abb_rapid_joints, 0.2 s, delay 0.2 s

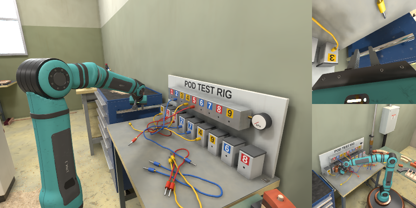R joints -21 -3 111 26 38 -40, 681 296 112, 44 45 -77, -71 70 0, 27. Camera -61 -607 479, 68 68 -28, 70 -71 -2
MoveAbsJ [-20.6,-2.5,110.8,25.5,37.9,-40.2], vmax, fine, tool0;
g_MoveTo 27.4;

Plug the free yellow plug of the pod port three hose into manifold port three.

MoveAbsJ [-21.1,-6.0,115.3,33.0,41.1,-53.7], vmax, fine, tool0;
